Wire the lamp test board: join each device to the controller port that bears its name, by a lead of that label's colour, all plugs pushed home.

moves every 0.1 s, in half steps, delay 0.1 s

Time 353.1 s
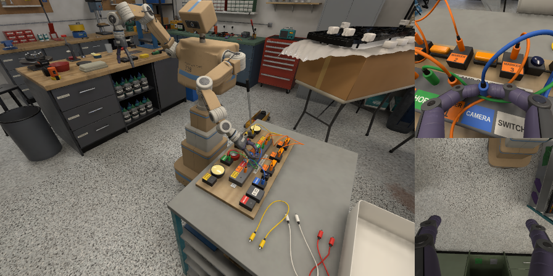C537 R376581554499600498579500438126t500426646i500574647e406520603 L569664429577557471465500406008t500512630i500488632e499597499

Lt500486490i500524483e513546509
Lt500483488i500527480e519544504
Lt500482487i500529477e522544502
Lt500480485i500532474e526544501
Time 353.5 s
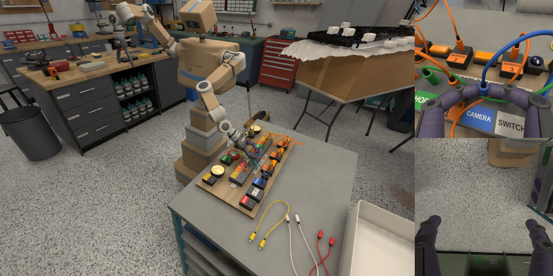C537 R376581554499600498579500438126t500426646i500574647e406520602 L569664429577557471464500407008t500512630i500488632e501606502

Lt500479484i500533472e530542499
Le534538497
Le536536494
L502500502t500481486i500530476e529526491
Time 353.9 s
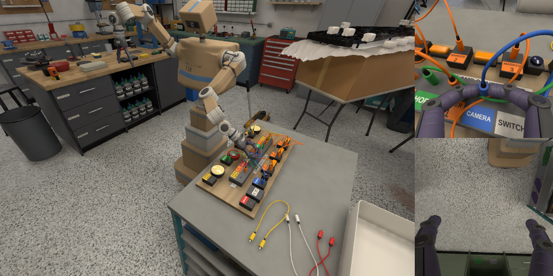C537 R376581554499600498579500438126t500426646i500574647e406520603 L569664429577557471464500407008t500512630i500488632e508617503

L500502502t500491493i500517487e514508495
L500502504t500503498i500500496e502498496
Lt500507500i500493499
Lt500508501i500491500
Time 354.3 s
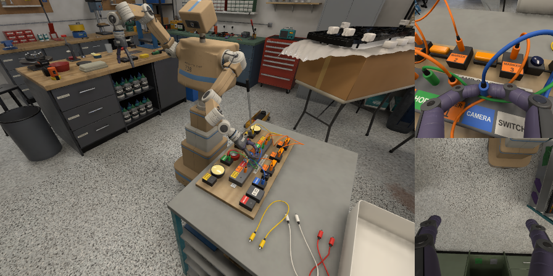C537 R376581554499600498579500438126t500426646i500574647e406520603 L569664429577557471464500407009t500513629i500488631e510618503

Lt500507501i500491501
Lt500505501i500493501
Li500494501
hold
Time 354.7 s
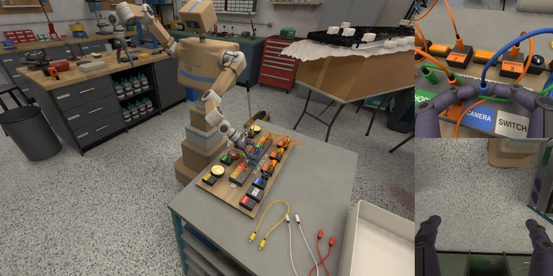C537 R376581554499600498579500438126t500426646i500574647e406520603 L568665429577557471464501407023t500521630i500481630e510618503

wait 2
L498496504t500496499i500501500
L489486507t500493498i500507498
L475470515t500490496i500512495
L466448524i500511495
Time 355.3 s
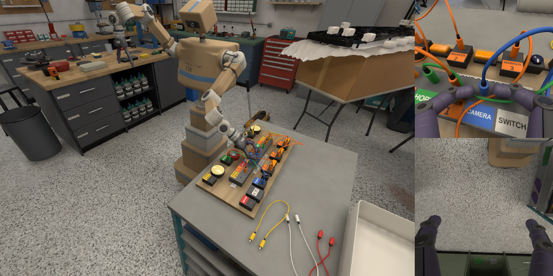C537 R376581554499600498579500438126t500426646i500574647e406520603 L567664430577557471464500407021t500518629i500481629e509618503

L463426536t500504502i500496503
L472422539
L482434536
L490456523t500503501e488492505
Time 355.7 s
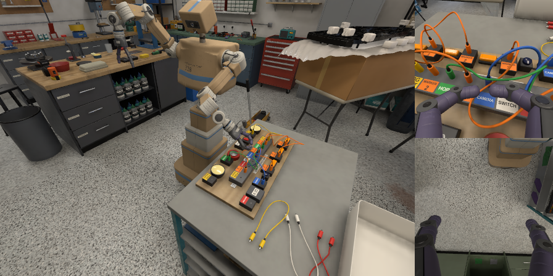C537 R376581554499600498579500438126t500426646i500574647e406520603 L560651435576558470464500407016t500517629i500485629e502615509

L497480510e500498496
Li500499500
hold
hold
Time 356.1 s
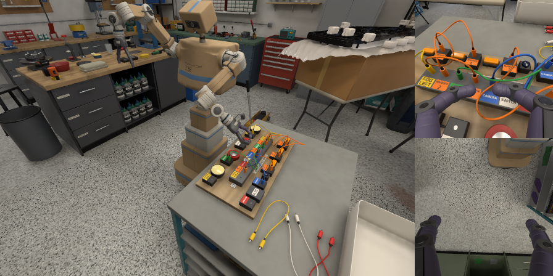C537 R376581554499600498579500438126t500426646i500574647e406520602 L559646438576557471464500407022t500520630i500481631e500615510

L502470504
L502442502
L500418502
L500404502e482444478
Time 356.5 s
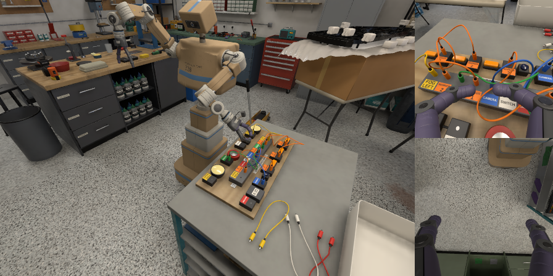C537 R376581554499600498579500438126t500426646i500574647e406520603 L559641438576557471464500407023t500520630i500481631e499613509

L502396502e476430480
L502390502e478422478
L502390504e482420480
L502390504e484416484
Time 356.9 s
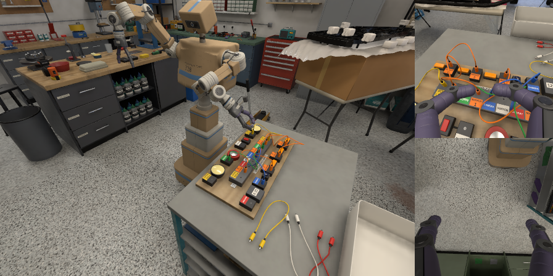C537 R376581554499600498579500438126t500426646i500574647e406520602 L559620438576558471464500407023t500520630i500481631e495600506

L502392504e487412487
L502398502e493416489
L500416502e495428492
L502438502e500448498
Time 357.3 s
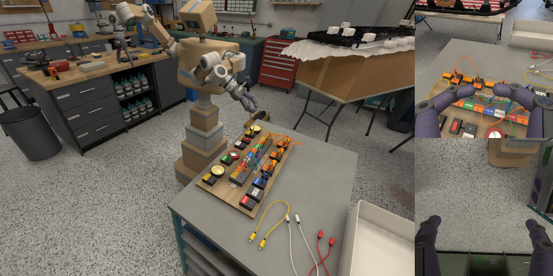C537 R376581554499600498579500438126t500426646i500574647e406520602 L559599438576558471464500407023t500520630i500481631e492583503

L502466502e500472496
L502486502
hold
hold
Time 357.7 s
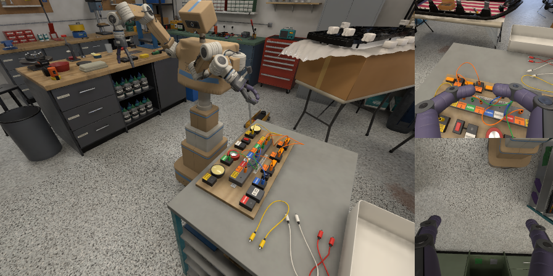C537 R376581554499600498579500438126t500426646i500574647e406520602 L559590438577557471464500407023t500520630i500481631e492576503

hold
B502500500
B505501500
B508502500
B512504500
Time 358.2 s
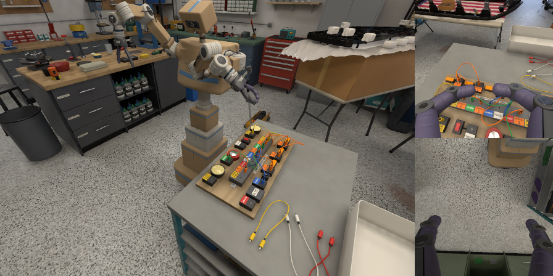C537 R375581553499600498579500438126t500426646i500574647e405520601 L558590437577557471464500407023t500520630i500481631e491576502

B516505500
B519505500
B522506500
B525507500
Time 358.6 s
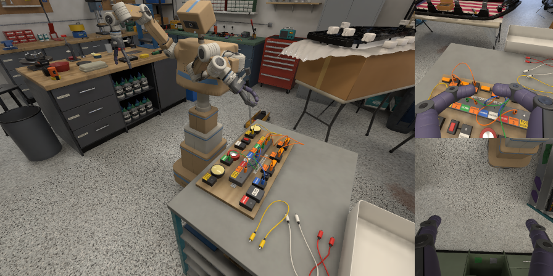C537 R373581547499600498579500438126t500426646i500574647e403520596 L556590431577557471464500407023t500520630i500481631e489576496

B528507500
B531508500
B534509499
B536510499
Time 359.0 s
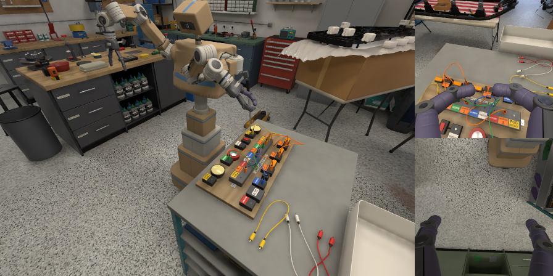C537 R368581537499600498579500438126t500426646i500574647e399520585 L552590421577557471464500407023t500520630i500481631e485576486

B538510500
B540511500
B542511500
B543512500
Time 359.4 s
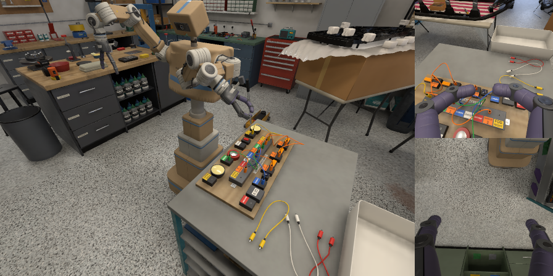C537 R362581522499600498579500438126t500426646i500574647e392520570 L545590406577557471464500407023t500520630i500481631e478576471

B544512500
B546512500
B547512500
B547513499
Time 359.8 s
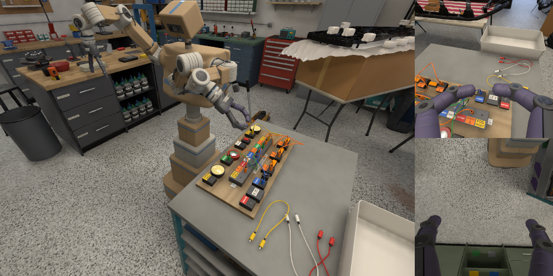C537 R353581502499600498579500438126t500426646i500574647e383520548 L537590386577557471464500407023t500520630i500481631e469576448

B548513499
B547513500
B548513500
B546513500
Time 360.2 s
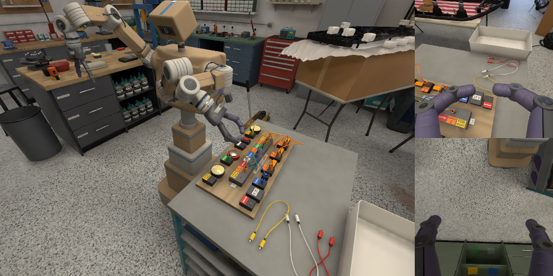C537 R345581483499600498579500438126t500426646i500574647e375520529 L528590367577557471464500407023t500520630i500481631e461576429

L502498504 B546512500
B545512500
B543511499
B542511499
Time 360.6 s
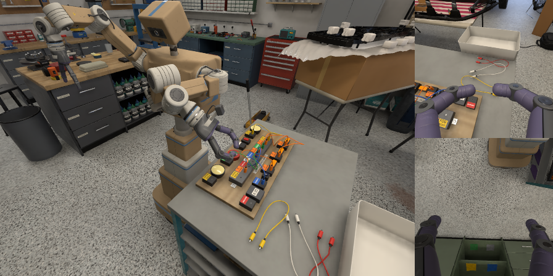C537 R339581467499600498579500438126t500426646i500574647e369520516 L522591351577557471464500407023t500520630i500481631e455576416

B539511500
B537510500
B536510500
B533509500
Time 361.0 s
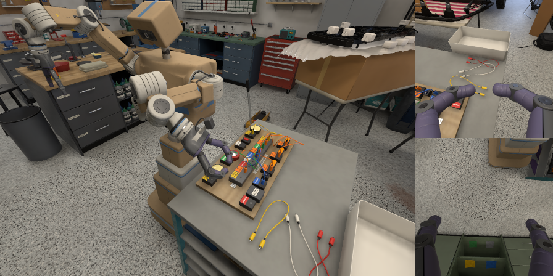C537 R332581451499600498579500438126t500426646i500574647e363520500 L515590335576557471464500407023t500520630i500481631e448576400

B530508500
B527507500
B525507500
B521506500
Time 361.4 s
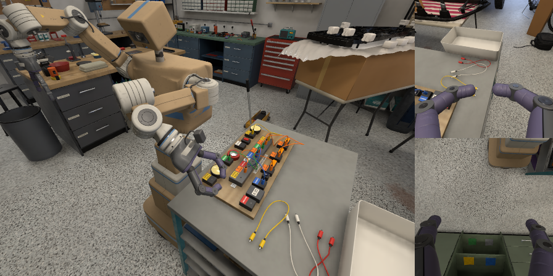C537 R327581439499600498579500438126t500426646i500574647e357520488 L509590322577557471464500407023t500520630i500481631e443576388

B518505500
B514504500
B511503500
B507502500
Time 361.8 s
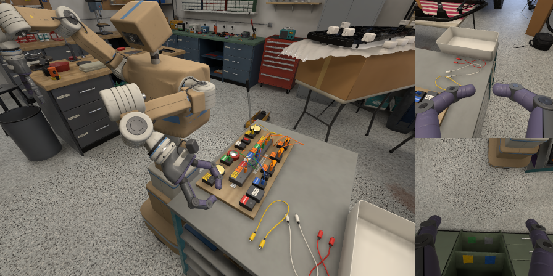C537 R323581431499600498579500438126t500426646i500574647e354520479 L506591314577557471464500407023t500520630i500481631e439576379

B504501500
hold
hold
hold
